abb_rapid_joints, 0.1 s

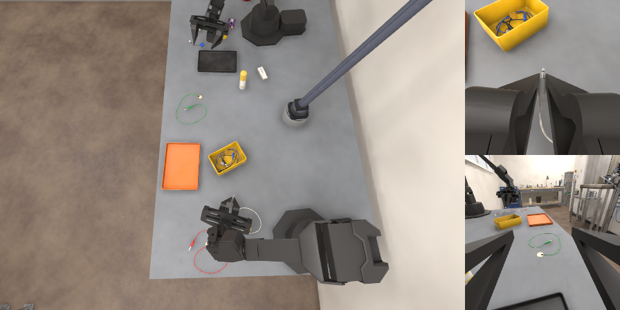R joints 4 3 150 110 76 23, 340 -262 144, 34 94 -6, 94 -34 4, 66. L joints 3 3 132 45 71 46, 293 322 70, -27 -65 -71, -93 38 1, 6. Camera 316 414 847, -5 -31 -95, -99 11 2
T_ROB_R: MoveAbsJ [4.4,3.2,149.9,110.4,76.2,22.9], vmax, fine, tool0;
T_ROB_R: g_MoveTo 66.0;
T_ROB_L: MoveAbsJ [3.2,2.8,131.6,44.7,70.8,46.0], vmax, fine, tool0;
T_ROB_L: g_MoveTo 6.4;

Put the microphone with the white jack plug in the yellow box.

T_ROB_L: MoveAbsJ [0.6,-3.8,132.2,46.9,74.6,51.7], vmax, fine, tool0;
T_ROB_L: g_MoveTo 2.0;
